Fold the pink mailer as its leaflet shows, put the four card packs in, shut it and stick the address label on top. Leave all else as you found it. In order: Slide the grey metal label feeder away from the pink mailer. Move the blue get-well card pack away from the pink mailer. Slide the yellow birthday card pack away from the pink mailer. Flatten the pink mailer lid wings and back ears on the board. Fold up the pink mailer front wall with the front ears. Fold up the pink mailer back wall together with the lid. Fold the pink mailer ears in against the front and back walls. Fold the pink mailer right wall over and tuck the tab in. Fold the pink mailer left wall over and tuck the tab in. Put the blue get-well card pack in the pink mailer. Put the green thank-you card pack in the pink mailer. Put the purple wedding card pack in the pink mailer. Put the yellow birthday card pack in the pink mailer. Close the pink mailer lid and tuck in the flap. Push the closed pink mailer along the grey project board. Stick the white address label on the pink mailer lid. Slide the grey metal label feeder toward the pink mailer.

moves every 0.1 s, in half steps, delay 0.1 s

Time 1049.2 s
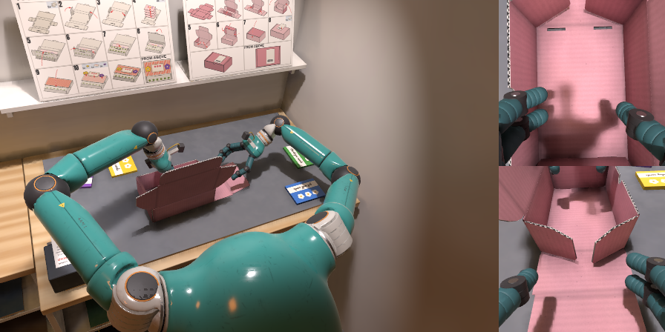C544 R510734492429556458449500586083t500449645i512549647m488550647e605711464 L466731466530594518542504409067t500542646i512459647m488458647e406675394

L500548500
L499550498
L500552500e502516504
L500548500e502516504
L500540500
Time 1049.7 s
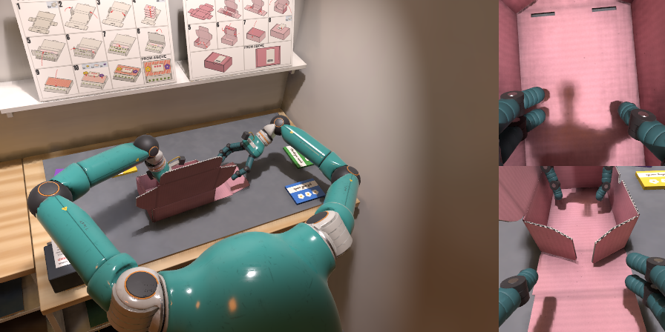C544 R510734492429556458449500586083t500449645i512549647m488550647e605711464 L466744466530594517539504408069t500544646i512457647m488457647e406681395

L499528498
hold
L499516498t500501500
hold
R496504500t500501500i500499500m500499500
R478518491 L499520498
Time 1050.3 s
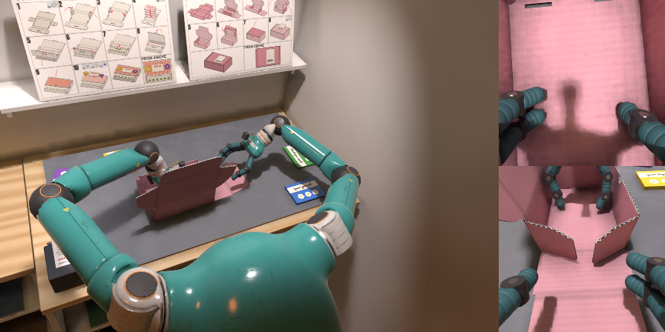C544 R510734492429556458449500586083t500449645i512549647m488550647e605711464 L466748466530594518539505408069t500544645i512457647m488457646e406683395

R458534480 L499522498
R451538476
R458534480t500503500i500496500m500496500 Lt500501501
R473520486t500505500
R488508493t500502500i500497500
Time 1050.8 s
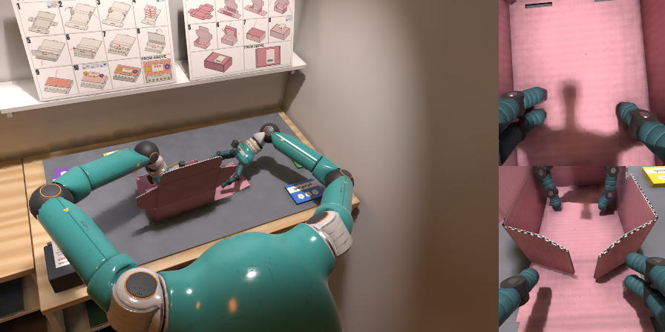C544 R501742487429556458449500586081t500450645i512548647m488549647e600716465 L466748466530594518540505408070t500544645i512457647m488457646e406683395

R493500499t500503500i500495500m500495500
R493500499i500495500m500495500
R493500499t500502500i500495500m500495500 Lm500500501
R492500497t500507500i500495500m500495500
R492500497t500505500i500495500m500495500
